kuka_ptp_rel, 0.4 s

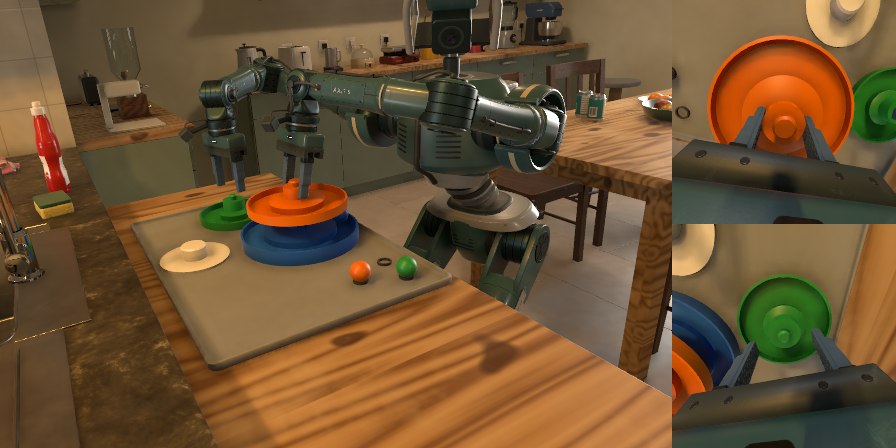R joints 129 58 -123 99 -70 88 -146, 454 -327 93, 0 0 -100, 1 -100 0, 74. L joints 108 0 -88 82 96 -90 74, 443 -95 121, 21 -4 -98, -16 -99 0, 50. Torso joints 245. Base. Camera 1079 711 454, -63 -68 -38, -72 70 -7

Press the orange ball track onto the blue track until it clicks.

L: PTP_REL {A1 -1.66, A2 0.14, A3 -1.16, A4 1.21, A5 -1.49, A6 1.44, A7 0.92}
L: GRIP(38.2)
